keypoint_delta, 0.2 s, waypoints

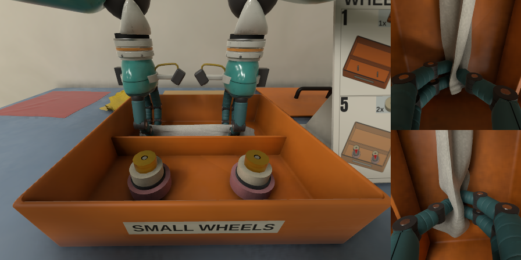R 82 175 274, 0 100 1, 4 -1 100, 4, tips 0 -10 144, 12 11 145, -12 11 146. L -102 174 280, 0 100 0, -2 0 -100, 3, tips 0 9 144, 12 -12 145, -12 -11 146. Base. Head 0 32. Camera 199, 0 53 85, 100 0 0

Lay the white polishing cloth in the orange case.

R500497500500500504500500495t500503499i500497499m500498499 L500497500500500505500500496t500497499i500502499m500503499 B500500500 E501500
